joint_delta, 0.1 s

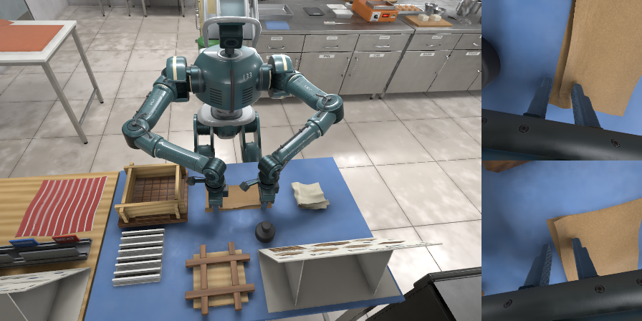R joints 83 26 -92 86 -97 85 -27, 497 -95 21, 0 -1 -100, -100 4 0, 30. L joints 99 21 -115 85 101 -69 -32, 498 86 20, 0 0 -100, -100 4 0, 30. Torso joints 320. Base. Camera 1059 -108 862, -68 12 -72, 13 99 4

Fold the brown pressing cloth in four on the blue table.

R505482504452506503468500 L491486509452509488468500 B500500500
